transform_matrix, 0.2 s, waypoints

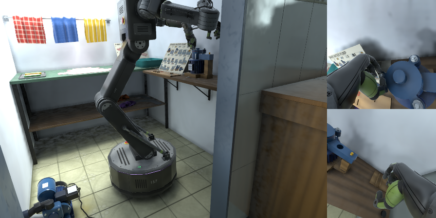R 473 -184 1036, 0 0 -100, 99 13 0, 23, tips 17 21 106, 17 73 107, 6 44 74, -10 40 66, -21 39 60. L 523 162 965, 0 1 -100, -76 -65 -1, 7, tips 17 -31 106, 18 -63 107, 6 -43 73, -10 -40 65, -21 -39 59. Base. Camera -329 -1296 1027, 35 88 -32, 93 -38 -3
right matrix: -0.135 0.991 0.004 0.473 0.991 0.135 -0.002 -0.184 -0.003 0.004 -1.000 1.036; gripper: 0.023; thumb: 0.017 0.021 0.106; index: 0.017 0.073 0.107; middle: 0.006 0.044 0.074; ring: -0.010 0.040 0.066; little: -0.021 0.039 0.060
left matrix: 0.653 -0.757 0.000 0.523 -0.757 -0.653 0.008 0.162 -0.006 -0.005 -1.000 0.965; gripper: 0.007; thumb: 0.017 -0.031 0.106; index: 0.018 -0.063 0.107; middle: 0.006 -0.043 0.073; ring: -0.010 -0.040 0.065; little: -0.021 -0.039 0.059
base: 0.000 0.000 0.000

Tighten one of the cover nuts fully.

right matrix: -0.135 0.991 0.004 0.473 0.991 0.135 -0.003 -0.184 -0.003 0.004 -1.000 1.036; gripper: 0.024; thumb: 0.017 0.020 0.106; index: 0.017 0.074 0.108
left matrix: 0.653 -0.757 0.001 0.523 -0.757 -0.653 0.007 0.162 -0.005 -0.006 -1.000 0.966; gripper: 0.009; thumb: 0.017 -0.030 0.107; index: 0.018 -0.064 0.108; middle: 0.006 -0.044 0.074; ring: -0.010 -0.040 0.066; little: -0.021 -0.039 0.060
